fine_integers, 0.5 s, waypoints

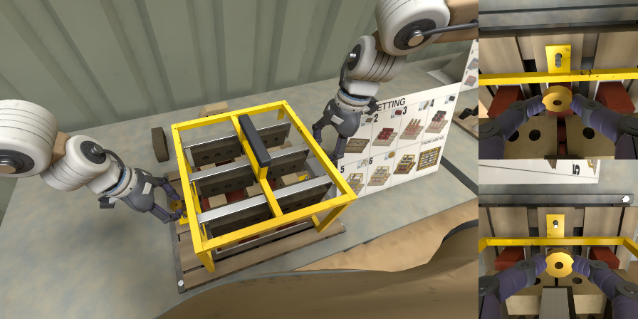R 336 -326 202, -1 8 -100, -100 4 1, 21, tips 0 -18 145, 0 19 145. L 336 56 144, 0 -41 -91, 100 0 0, 22, tips 0 19 145, 0 -19 146. Base. Camera 88 -24 610, 57 -19 -80, -31 -95 0
33636,-32589,20214,-21495,22273,960,2066,0,-1818,14479,0,1908,14538,33616,5630,14432,19842,19869,-4290,2180,0,1894,14524,0,-1947,14621,0,0,0

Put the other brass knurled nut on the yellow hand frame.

33793,-32511,14469,-21769,21860,908,573,0,993,13073,0,-2228,11999,33593,5617,14455,19850,19870,-4293,679,0,529,13995,0,81,13803,0,-1,1
